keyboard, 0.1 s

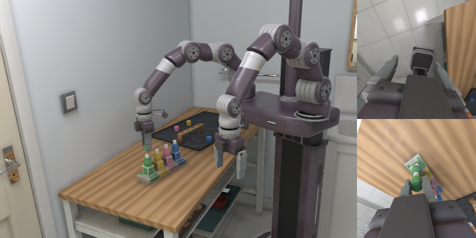R -167 574 1339, -1 100 0, -41 0 91, 30. L 146 530 1006, 0 100 0, -58 0 82, 94. Base. Camera 742, -2 32 95, 100 5 0

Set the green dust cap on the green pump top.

R> f1 x6
